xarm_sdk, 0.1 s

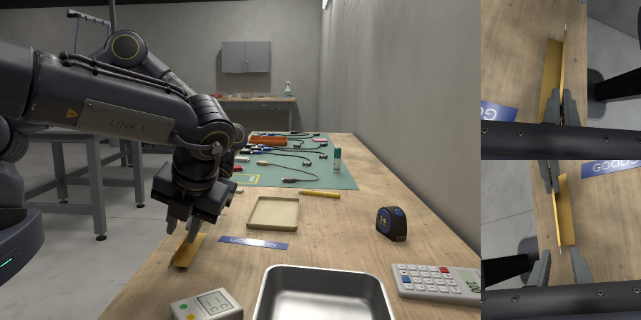R 509 86 89, -30 41 -86, 94 -4 -35, 28. L 489 219 40, -26 -64 -72, -94 0 34, 3. Camera 696 -482 343, -14 97 -22, 99 15 0
right.set_servo_cartesian([509.5, 85.7, 88.8, -158.0, -21.8, 78.9])
right.set_gripper_position(218)
left.set_servo_cartesian([489.3, 219.3, 40.5, 154.6, -37.0, -73.9])
left.set_gripper_position(24)

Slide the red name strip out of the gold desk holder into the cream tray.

right.set_servo_cartesian([507.9, 85.1, 83.3, -158.2, -23.3, 80.9])
left.set_servo_cartesian([488.8, 220.0, 32.0, 154.5, -37.0, -73.8])
left.set_gripper_position(0)
